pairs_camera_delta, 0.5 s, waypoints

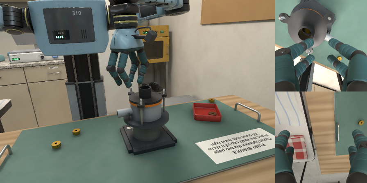R -455 -46 433, 4 94 33, 98 -9 15, 112, tips 19 -66 131, 19 66 131, -19 66 131, -19 -66 131. L -22 -32 486, 5 94 32, -69 27 -68, 26, tips 19 21 131, 19 -21 131, -19 -22 131, -19 21 131. Base. Camera 322, -4 -94 -33

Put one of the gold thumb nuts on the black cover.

R: position x=-1 y=+0 z=+0 | L: position x=-115 y=+45 z=-1 rotation rx=+0.1 ry=-1.4 rz=-0.2 grip=-11 thumb thumb_x=+0 thumb_y=-4 thumb_z=-1 index index_x=+0 index_y=+6 index_z=-1 middle middle_x=+0 middle_y=+6 middle_z=-1 ring ring_x=+0 ring_y=-6 ring_z=-1 | base forward=+0 left=+0 turn_left=+0.0
